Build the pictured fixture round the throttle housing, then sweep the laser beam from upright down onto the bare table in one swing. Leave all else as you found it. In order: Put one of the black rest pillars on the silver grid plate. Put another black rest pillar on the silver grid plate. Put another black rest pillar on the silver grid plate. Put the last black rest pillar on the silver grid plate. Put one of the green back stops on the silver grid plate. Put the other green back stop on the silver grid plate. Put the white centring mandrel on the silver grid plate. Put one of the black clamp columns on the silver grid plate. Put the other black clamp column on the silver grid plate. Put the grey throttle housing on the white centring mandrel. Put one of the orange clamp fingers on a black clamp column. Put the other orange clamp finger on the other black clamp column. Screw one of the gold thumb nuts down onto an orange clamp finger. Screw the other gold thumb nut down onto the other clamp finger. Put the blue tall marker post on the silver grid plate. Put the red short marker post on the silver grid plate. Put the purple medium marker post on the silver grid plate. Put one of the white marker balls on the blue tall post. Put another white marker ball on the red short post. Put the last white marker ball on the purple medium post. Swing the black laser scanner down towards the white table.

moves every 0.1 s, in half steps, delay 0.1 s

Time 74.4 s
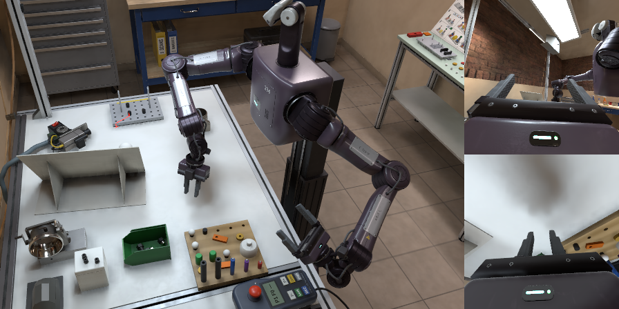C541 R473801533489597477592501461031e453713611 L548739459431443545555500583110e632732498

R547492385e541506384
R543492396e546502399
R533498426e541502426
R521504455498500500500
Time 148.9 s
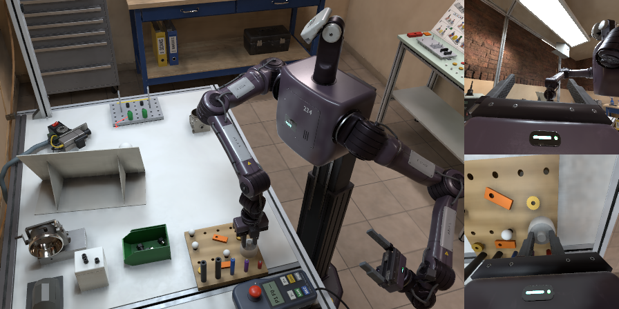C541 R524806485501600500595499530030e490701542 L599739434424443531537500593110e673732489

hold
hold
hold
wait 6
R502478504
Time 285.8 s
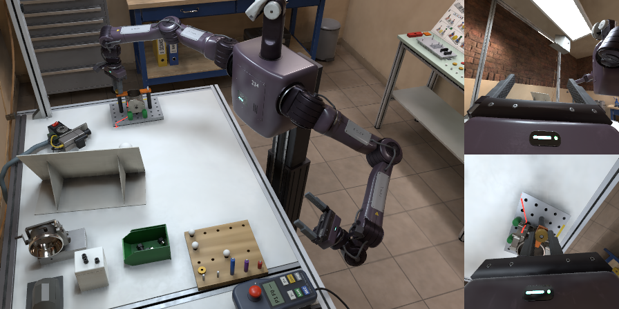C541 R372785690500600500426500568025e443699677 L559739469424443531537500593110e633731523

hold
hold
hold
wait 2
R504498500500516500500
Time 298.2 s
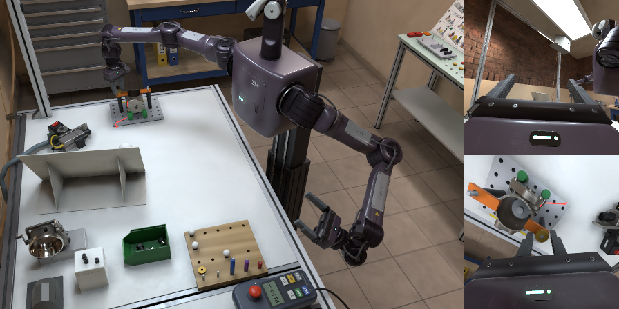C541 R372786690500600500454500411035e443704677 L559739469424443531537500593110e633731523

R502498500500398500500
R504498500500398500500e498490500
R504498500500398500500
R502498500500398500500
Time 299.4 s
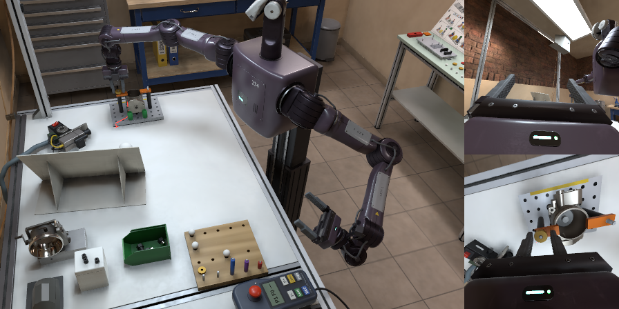C541 R372786690500600500596500528035e443702677 L559739469424443531537500593110e633731523

R502498500500398500500
R504498500500398502500e504488504
R502498500500398502500 Le500500500
R504498500500398500500e502492502
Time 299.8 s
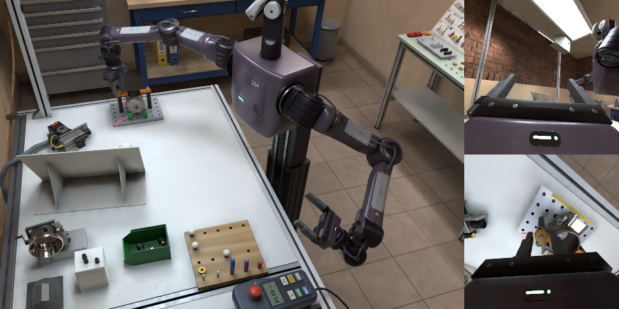C541 R372786690500600500549500587035e443700677 L559739469424443531537500593110e633729522

R504498500500398500500
R500494500500398500500
R504500500500398500500
R502498498500402500500
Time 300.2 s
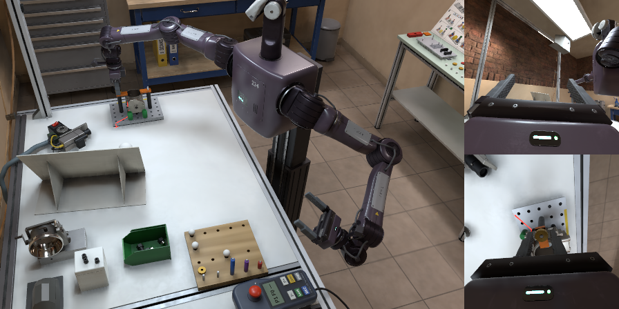C541 R372786690500600500464500593035e443699677 L559739469424443531537500593110e633731523

R504498502500424500500
R502498500500450500500
R502498500500476500500
hold
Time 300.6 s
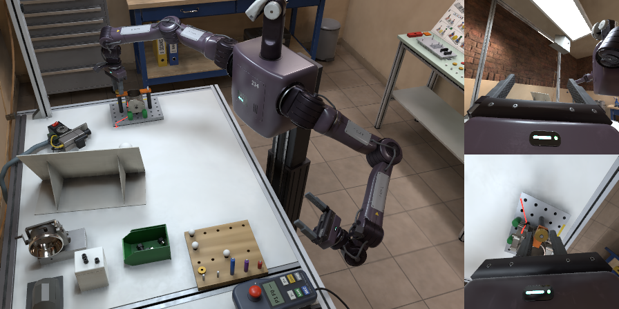C541 R372786690500600500424500565035e443699677 L559739469424443531537500593110e633731523

hold
R504498500500500500483
hold
hold
hold
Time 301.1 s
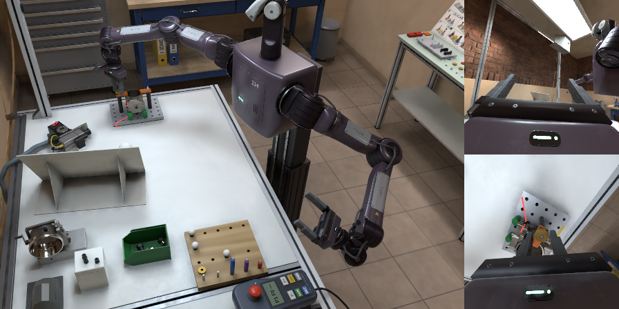C541 R372786690500600500423500564033e443699677 L559739469424443531537500593110e633731523

hold
hold
hold
R502498498500500500504
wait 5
R502498500500516500500
R502498500500538500500
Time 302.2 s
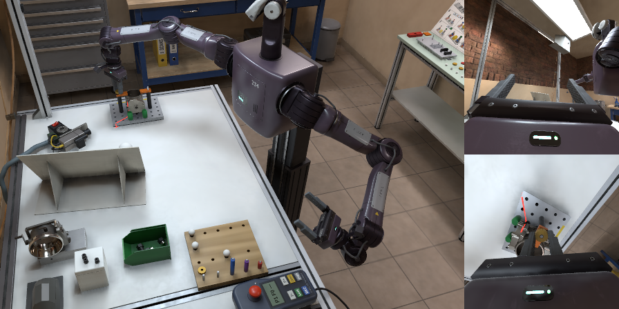C541 R372786690500600500424500565025e442699677 L559739469424443531537500593110e633731523

R504498500500566502500
R502498500500590502500
R502498500500600500500
R502498500500602500500
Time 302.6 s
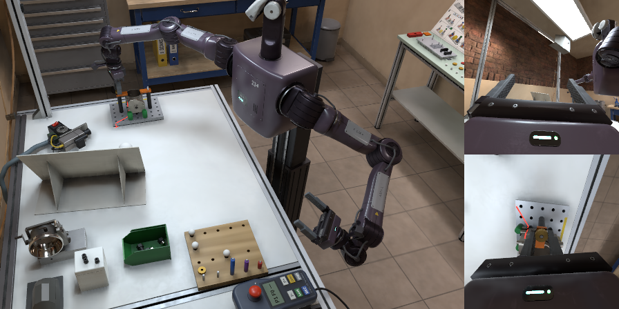C541 R372786690500600500461500592025e443700677 L559739469424443531537500593110e633731523

R502498500500602500500
R502498500500602500500
R502498500500602500500
R502498500500602502500e504496504
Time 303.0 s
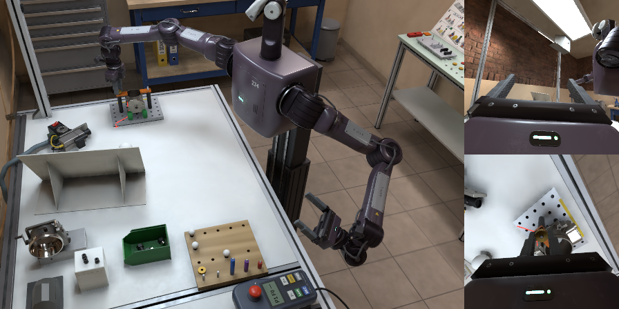C541 R372786690501600500536500593025e442701676 L559739469424443531537500593110e633731523

R502498500502602500500
R504498502500602500500
R504498502500602500500
R504498502500604500500
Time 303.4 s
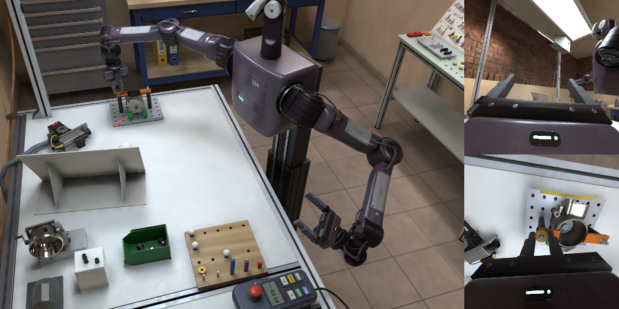C541 R372786690500600500591500541025e442701677 L559739469424443531537500593110e633730523

R504498502500604500500
R504498500500602500500
R504498500500602500500
R504498500500602500500
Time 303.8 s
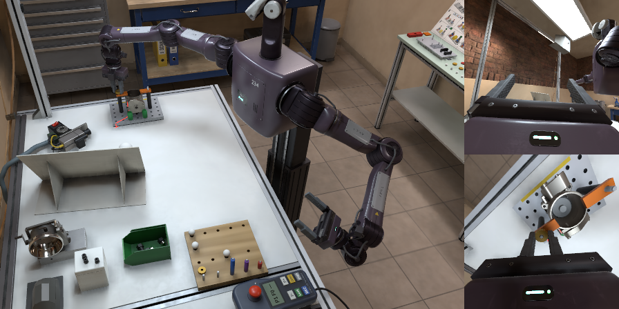C541 R372786690500600500590500456025e443702677 L559739469424443531537500593110e633730523

R504498500500602500500
R504498500500602498500
R506498500500602498500
R506498500500602500500
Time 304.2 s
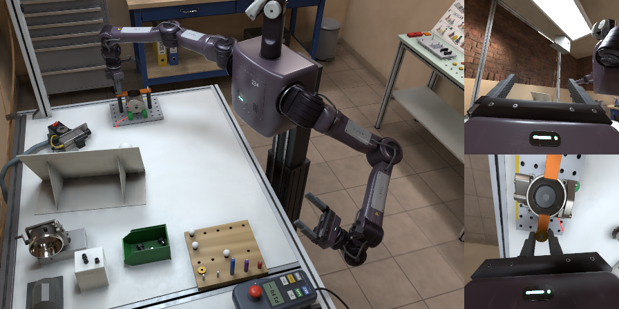C541 R372786690500600500543500409025e442703676 L559739469424443531537500593110e633730523

R506498500500602500500
R506496500500604500500e498500500
R506496500500604500500
R504496500500602500500
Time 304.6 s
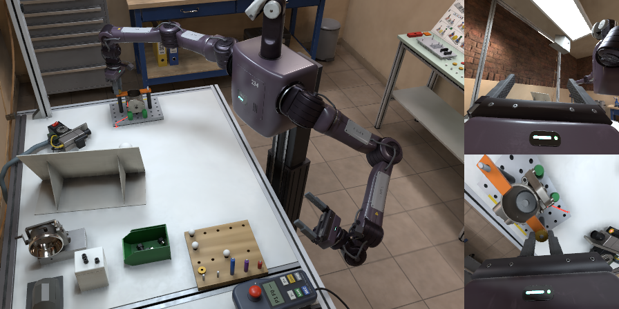C541 R372786690500600500457500410025e443704677 L559739469423443531537500593110e633730523

R504496500500602500500
R504496500500598500500
R504498500500576500500
R504498500500548500510
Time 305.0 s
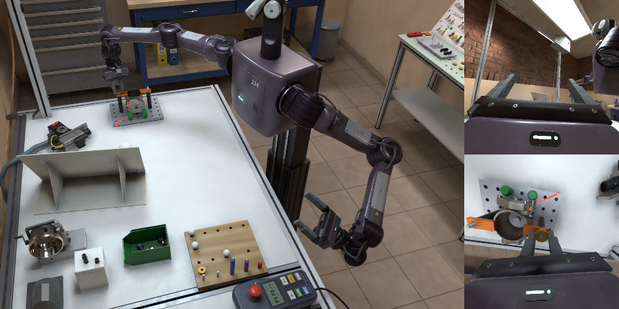C541 R372786690500600500408500462025e443705677 L559739469424443531537500593110e633730522

R504498500500524500500
hold
hold
hold
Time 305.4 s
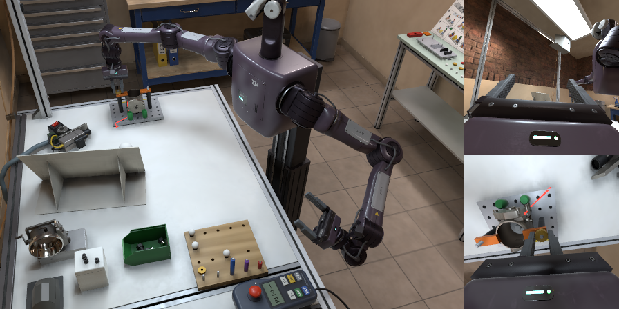C541 R372786690500600500403500477035e443705676 L559739469424443531537500593110e633730522

hold
R502498498500496500500
R502498498500484500500
R502498498500466500500
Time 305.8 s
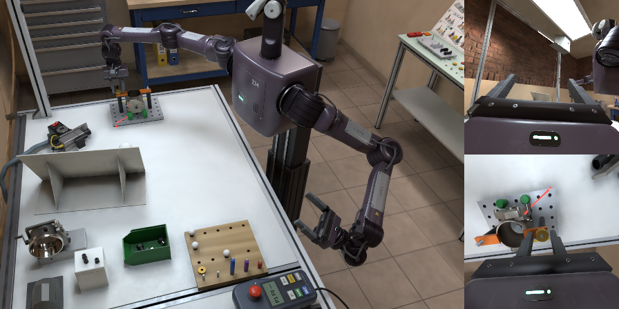C541 R372786690500600500403500474035e443705676 L559739469424443531537500593110e633730522

R502498500500436500500
R502498500500410500500
R504496498500400500500e502490504
R504496498500398500500
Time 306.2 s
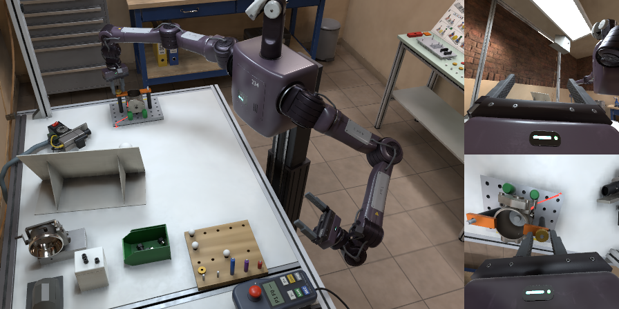C541 R372786690500600500430500428035e442704676 L559739469424443531537500593110e633730523

R504498500500398500500
R502498500500398500500
R502498500500398500500
R502498500498398500500
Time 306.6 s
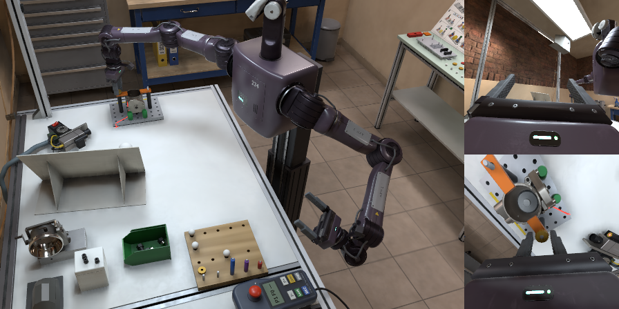C541 R372786690500600500500500400035e442703676 L559739469424443531537500593110e633731523

R504498500498398500500
R504498500500398500500
R502498500500398502500
R502498500500398502500
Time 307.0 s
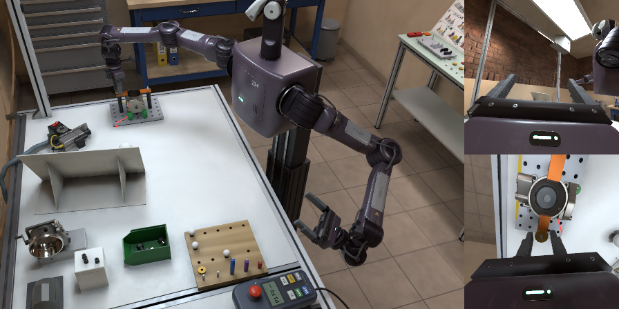C541 R372786690501600500571499429035e442703676 L559739469424443531537500593110e633731523

R504498500500398500500
R504498500500398500500e496490500
R502498498500398500500
R502498500500398500500
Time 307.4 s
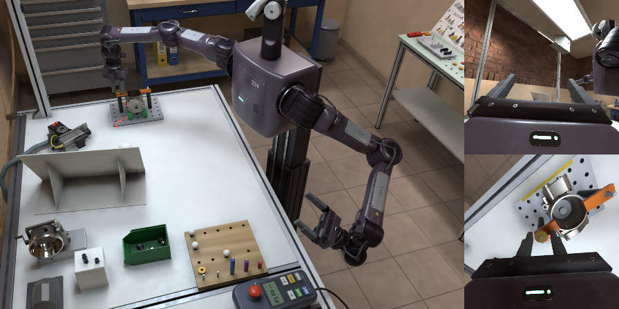C541 R373786690501600500599499489035e442702676 L559739469424443531537500593110e633731523

R502498500500398500500
R502498500500398502500
R502498500500398502500
R504498500500398500500
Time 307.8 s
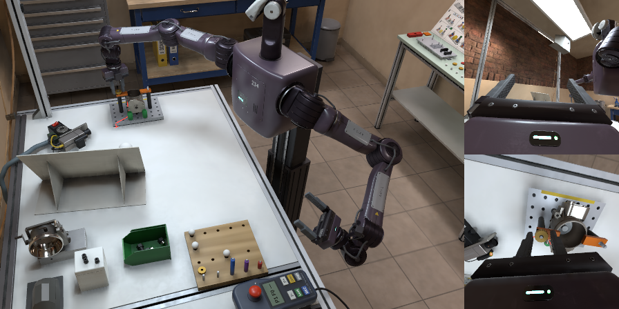C541 R372786690500600500572500570035e443701677 L559739469424443531537500593110e633731523

R504498500500398500500
R502498500500398500500
R502498500500398500500
R502496498500398500500
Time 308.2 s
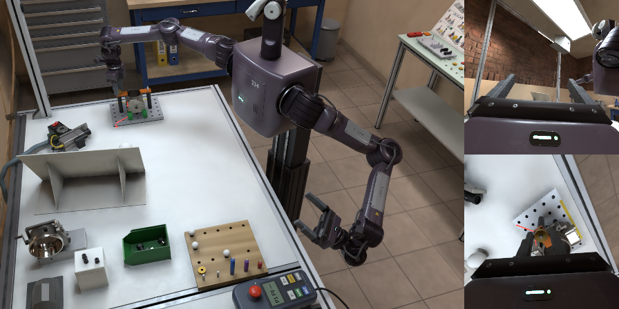C541 R372786690500600500512500599035e443700677 L559739469424443531537500593110e633731523

R504498500500398500500e500492502
R504498500498402500500
R502498500498424500500
R502498500500452502500
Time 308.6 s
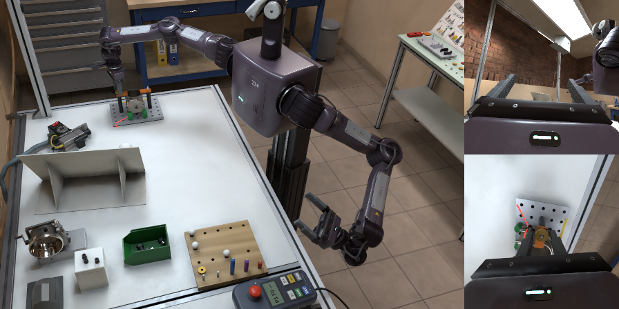C541 R372786690500600500434500575035e442699676 L559739469424443531537500593110e633731523

R502498500500476502500
hold
hold
R502498498500502500483
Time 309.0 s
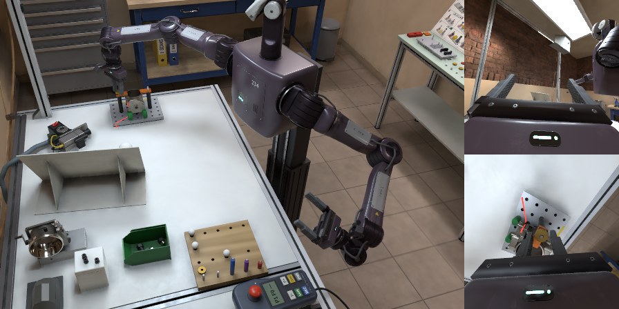C541 R372786690500600500423500564035e443699677 L559739469424443531537500593110e633731523

hold
R504498500
hold
hold
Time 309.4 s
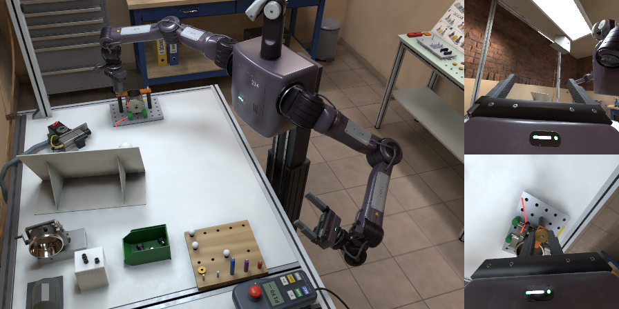C541 R372786690500600500424500564026e443699677 L559739469424443531537500593110e633731523

hold
hold
R504496500500500500504
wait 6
R504498500500516500500
R504498500500536500500
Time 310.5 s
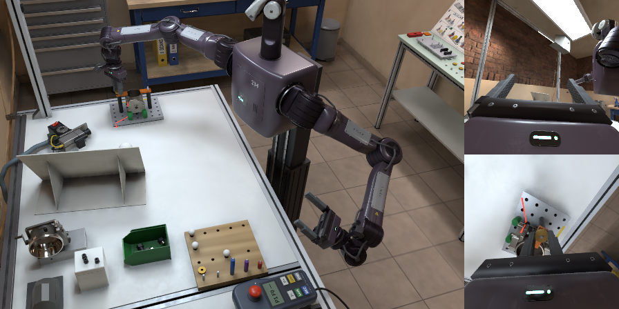C541 R372786690499600500427500568025e443699677 L559739469424443531537500593110e633731523

R504498500500564500500
R504498500500590498500
R504498500500600498500
R502498500502602500500
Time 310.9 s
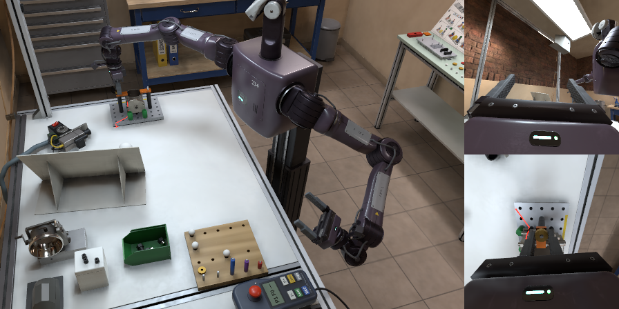C541 R373786690501600500479500598025e442700677 L559739469424443531537500593110e633731523

R502498500502602502500
R502498500500602502500
R502498502500602500500e496498496
R502498502500602500500
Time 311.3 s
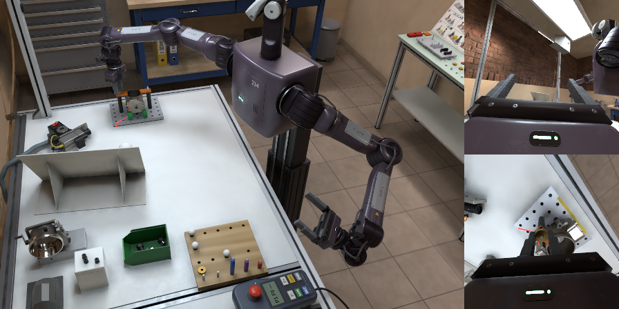C541 R373786690500600500553500585025e443701677 L559739469424443531537500593110e633731523

R502498502500602500500
R502498502500602500500
R502498502502604500500
R504498502502604500500
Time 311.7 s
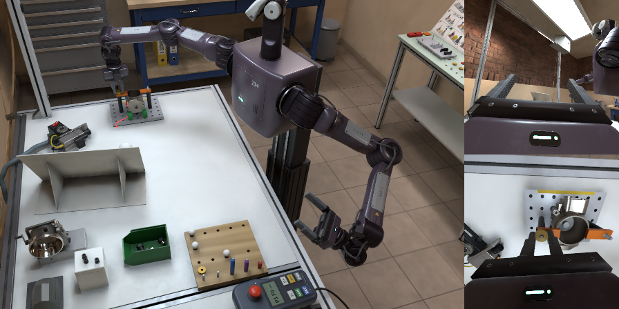C541 R372786690500600500595500532025e443701677 L559739469424443531537500593110e633731523

R504498502500602500500
R504496502500602500500
R504496502500602500500
R506496502500602500500
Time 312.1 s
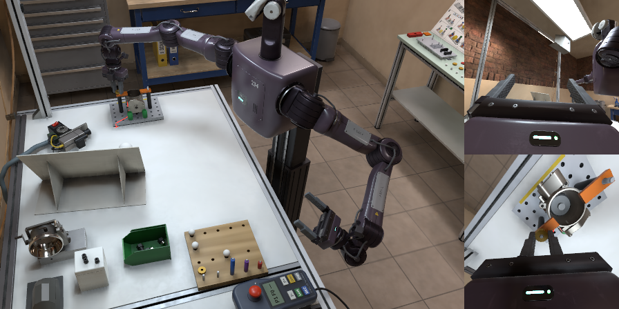C541 R372786690500600500590500456025e443702677 L559739469423443531537500593110e633731523

R506496502500602500500
R506496502500604498500
R506496502500604498500
R506496500500602500500e502500500
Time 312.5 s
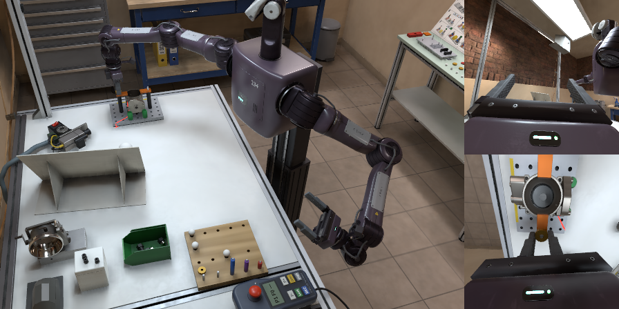C541 R372786690500600500524500403025e442704676 L559739469423443531537500593110e633731523

R506496500500602500500
R506496500500602500500
R506496500500602500500
R506496500500602500500
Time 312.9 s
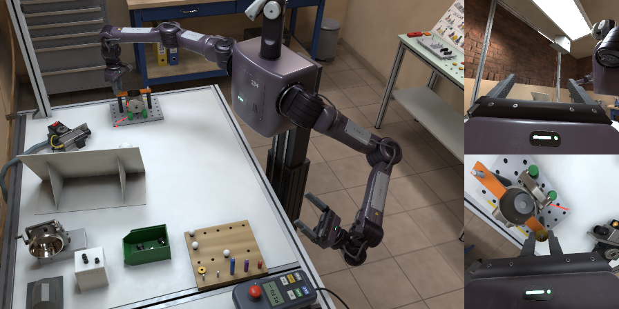C541 R372786690500600500449500414025e443704677 L559739469424443531537500593110e633730523

R506496498500602500500
R506496498500598500500
R506496498500576500500
R506496498500548500510
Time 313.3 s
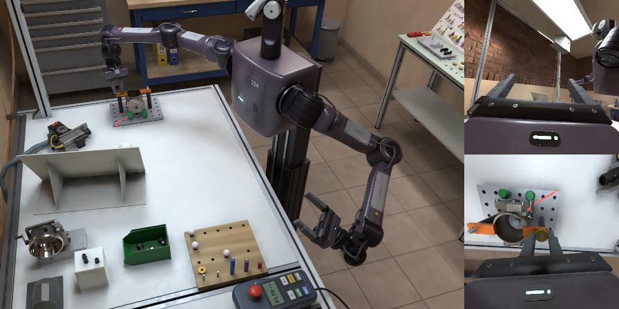C541 R372786690499600500406500467025e443705677 L559739469424443531537500593110e633730523

R504496498500524500500
hold
hold
hold
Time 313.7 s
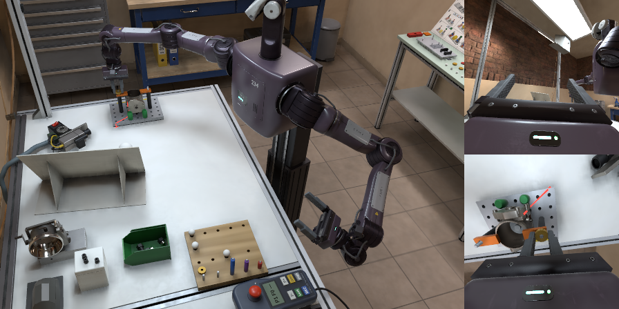C541 R372786690500600500403500477025e443705677 L559739469424443531537500593110e633730523

hold
hold
R504498498
R504500500500498500500
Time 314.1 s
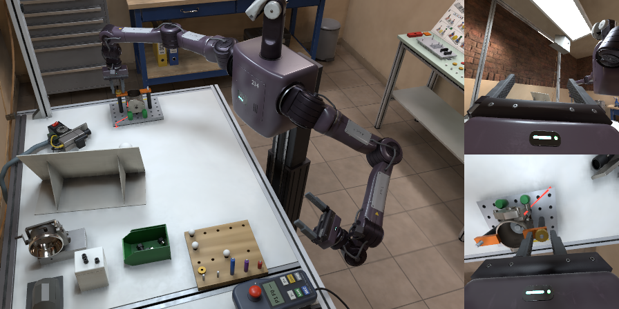C541 R372786690500600500403500477035e443705677 L559739469424443531537500593110e633730523

R502498500500484500500
R502498500500464500500e496494498
R502498500500436500500
R504498500500412500500
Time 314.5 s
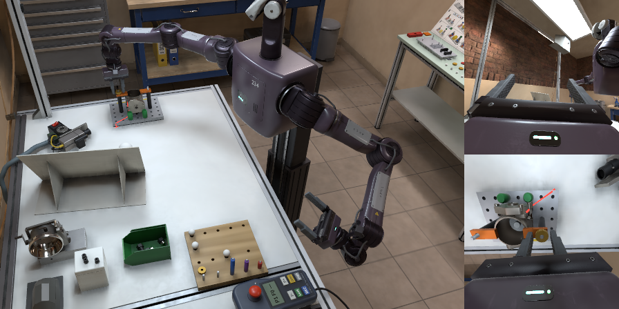C541 R372786690500600500413500451035e443704677 L559739469424443531537500593110e633730523

R504498498500400500500
R504498500500398500500
R502498500500398500500
R502498500500398500500
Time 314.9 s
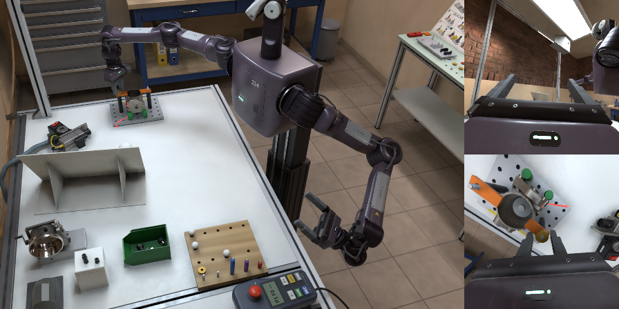C541 R373786690500600500462500407035e443704677 L559739469424443531537500593110e633730523

R502498498500398500500
R502498500500398500500
R502498500500398500500e496488498
R502496500500398500500
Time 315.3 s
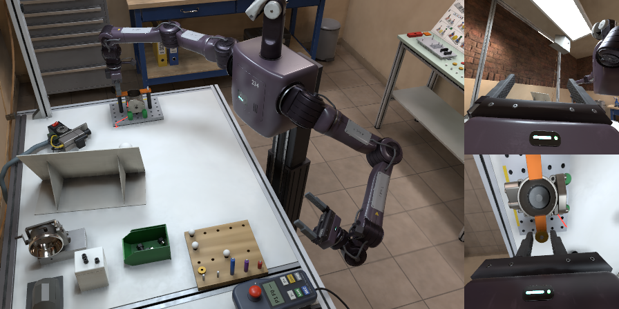C541 R372787690500600500547500412035e442703676 L559739469424443531537500593110e633731523

R504496500500398500500
R504498500500398500500
R504498500500398500500
R502498500500398500500
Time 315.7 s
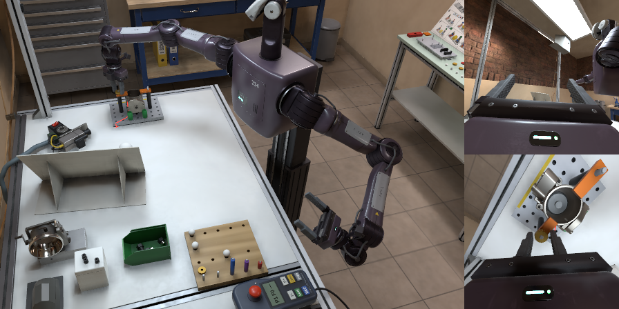C541 R372786690500600500592500461035e442702677 L559739469424443531537500593110e633731523

R502498500500398500500
R502498498500396500500
R502498498500396500500
R502498500500398502500
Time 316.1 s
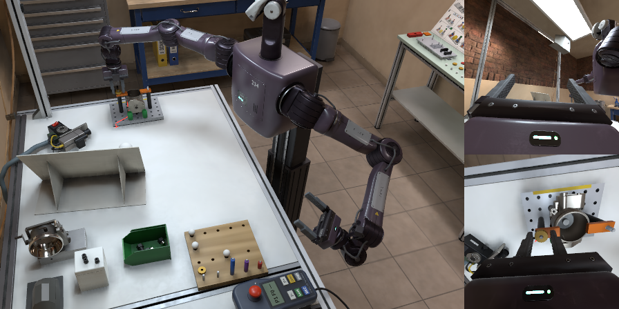C541 R372786690501600500593499537035e442701676 L559739469424443531537500593110e633731523

R502498500500398502500
R504498502500398500500
R504498500500398500500
R502498500500398500500
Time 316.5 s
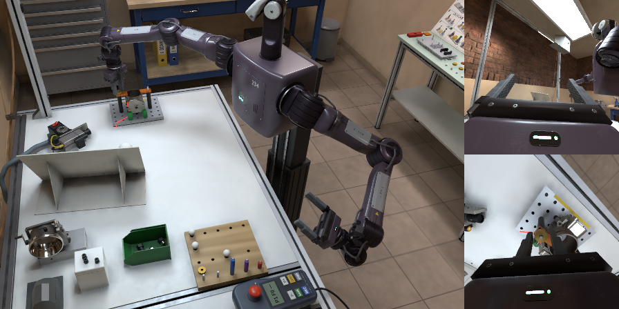C541 R372786690500600500531500595035e443701677 L559739469424443531537500593110e633731523

R502498500500398500500
R502498498500398500500e498492500
R504498500500398500500
R504496500500402500500
